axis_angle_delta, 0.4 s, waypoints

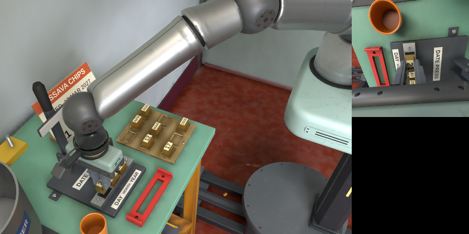R 461 556 72, 0 0 -100, 100 -1 0, 15. Camera 114 899 767, 29 -62 -72, -90 -43 0

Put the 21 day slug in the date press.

position: -0.1 -0.1 -1.0; rotation: -0.06 0.03 1.00 0.2; gripper: 0.0
